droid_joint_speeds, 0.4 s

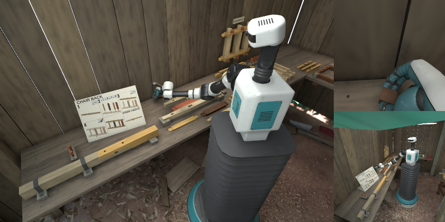R joints 16 37 58 3 -44 93, 493 -643 46, 49 5 -87, 9 -100 -1, 19, tips 15 31 124, 23 66 125, 6 66 125, -10 40 61, -21 39 55. Torso joints 408. Base. Camera 374 666 1019, 2 -76 -65, -100 3 -6

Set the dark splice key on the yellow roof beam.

[-0.18, 0.38, 0.77, 0.42, -0.59, -0.03, 0.95, 0.000, 0.008, -0.002, -0.001, -0.003, -0.001, 0.001, -0.001, 0.001, 0.001, 0.002, -0.010, -0.002, 0.003, -0.008, 0.000, 0.000, 0.000, 0.000]
